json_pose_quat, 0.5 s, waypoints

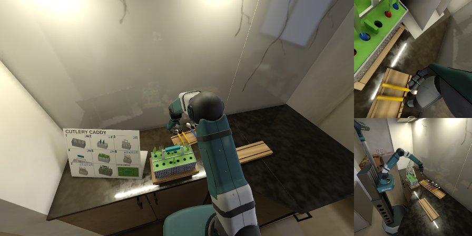R 624 95 119, 13 -56 -82, 22 82 -52, 28, tips 15 25 124, 23 68 125, 7 68 125. Base. Camera 22 165 820, 72 -7 -69, -10 -100 0
{"arm": {"position": [0.624, 0.095, 0.119], "rotation": [0.093, 0.089, 0.950, -0.284], "gripper": 0.028, "thumb": [0.015, 0.025, 0.124], "index": [0.023, 0.068, 0.125], "middle": [0.007, 0.068, 0.125]}, "base": [0.000, 0.000, 0.000]}

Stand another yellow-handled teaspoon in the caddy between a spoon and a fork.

{"arm": {"position": [0.701, 0.111, 0.067], "rotation": [0.102, -0.165, 0.931, -0.310]}}
